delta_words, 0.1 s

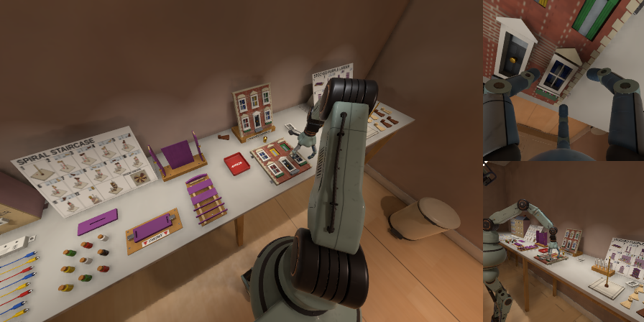R 339 686 613, -1 100 -2, 87 2 49, 82, tips 0 -49 147, 43 25 146, -42 24 147. Base. Camera 745, 0 78 63, 100 0 0

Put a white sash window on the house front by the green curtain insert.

R up 12 tipaway 1 close 9t500505500i496498500m504498500 B500500500
